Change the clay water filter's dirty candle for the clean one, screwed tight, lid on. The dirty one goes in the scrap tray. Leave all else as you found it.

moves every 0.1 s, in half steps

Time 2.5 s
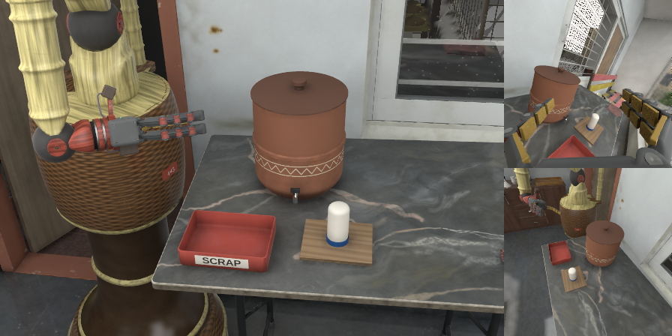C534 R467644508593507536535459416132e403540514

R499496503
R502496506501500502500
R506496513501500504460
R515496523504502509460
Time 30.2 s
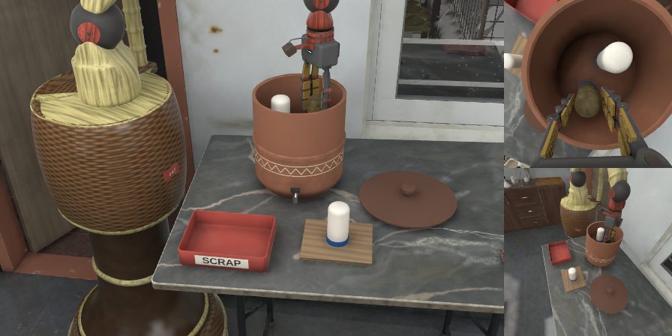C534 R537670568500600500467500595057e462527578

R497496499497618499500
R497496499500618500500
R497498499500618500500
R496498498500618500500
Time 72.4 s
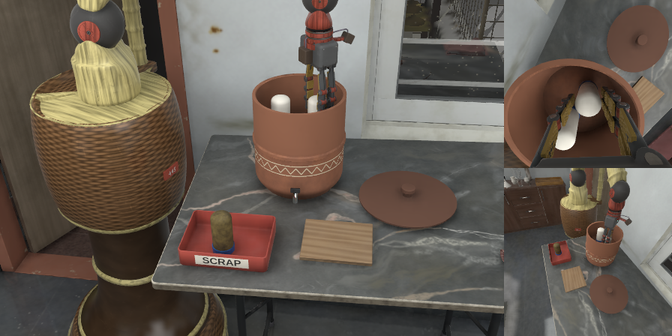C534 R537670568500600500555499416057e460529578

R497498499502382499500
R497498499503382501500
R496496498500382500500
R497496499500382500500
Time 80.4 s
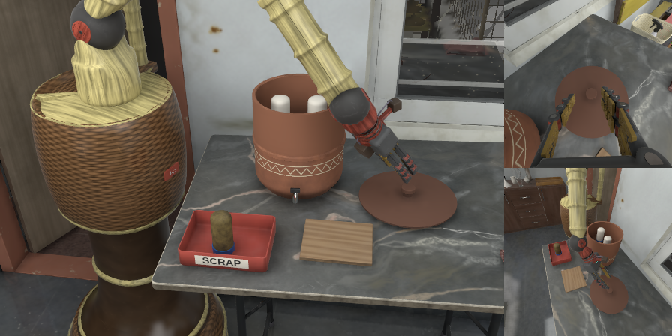C534 R583697536552578535555500417056e482565546

R505528492503508493500
R502510496
hold
R498498501500500500500
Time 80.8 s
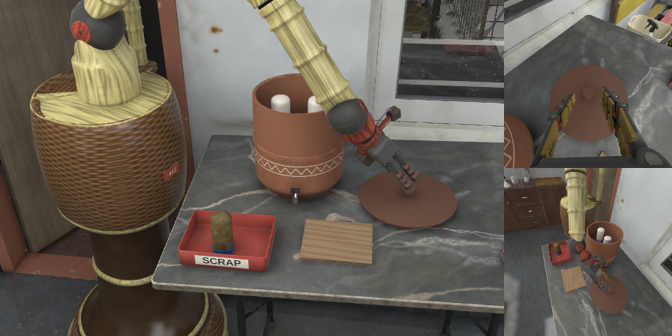C534 R584699535555577534553500415056e483568545

hold
hold
R499502503
R503508505
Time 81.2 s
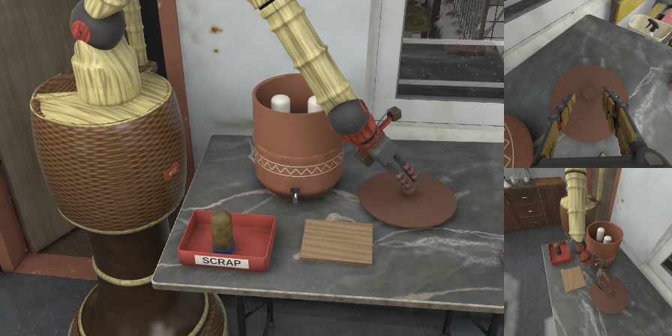C534 R584700536554577534553500415056e483569545

R511522510
R519532511500502500500
R520540513
R519534511
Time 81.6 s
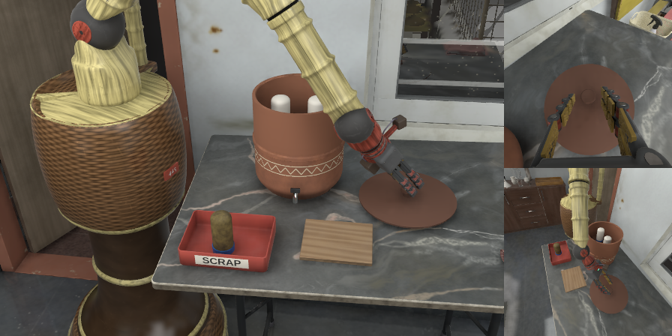C534 R588708538554577534553500415056e487575545

R514526510
R510518508501500497460
R503510505501500497460
R501504502500502500460
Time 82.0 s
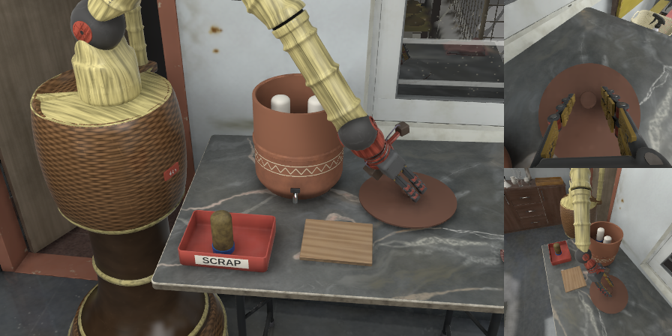C534 R591712540555576534553500415056e489580546

hold
R498498501500500500460
R496498501500500500460
R497496499500500500461
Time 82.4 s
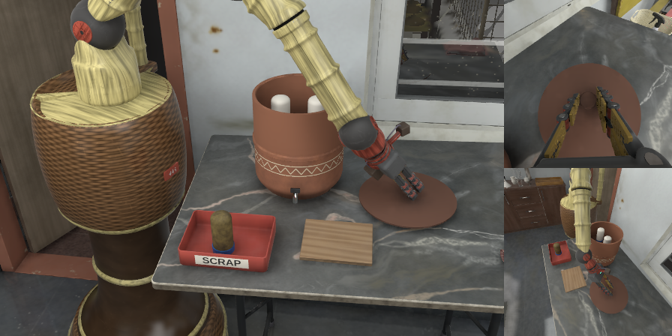C534 R591712540555577534552500415035e489580546

hold
hold
hold
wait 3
R496486498
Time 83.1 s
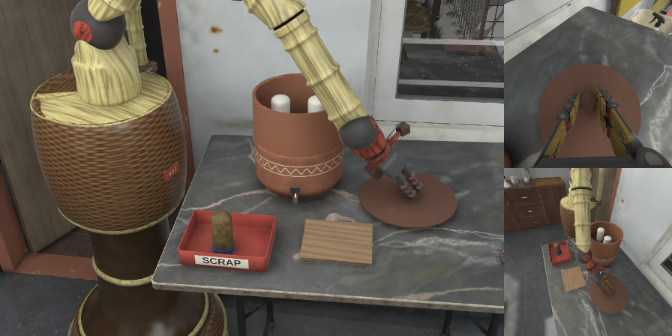C534 R591712540554577534552500415034e489580546

R496476498
R497456499
R497436499501500497500
R494410502
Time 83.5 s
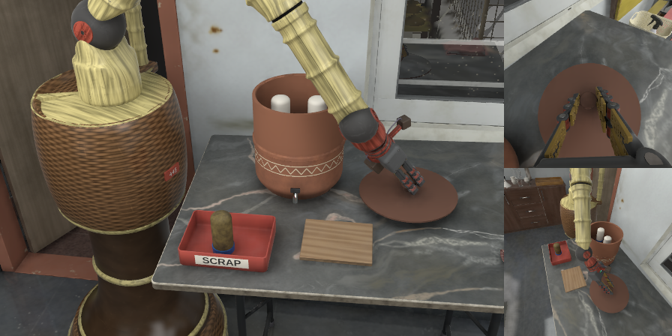C534 R591706540555577533552500415034e488575547

R491394501500502500500
R491382501500504500500
R489380502
R489378502502504499500
